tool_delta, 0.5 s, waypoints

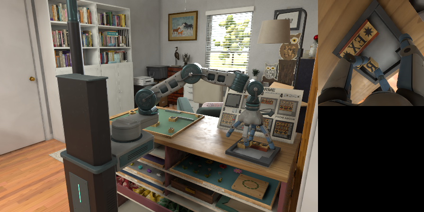R 430 442 987, 0 100 0, -66 0 -75, 29, tips 0 -23 158, 105 0 152, 0 25 158, -104 0 152. Base. Camera 500, 0 26 97, 100 1 0

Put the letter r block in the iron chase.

R501498521500500499485t500506498i502500499m500489496r497500499 B500500500
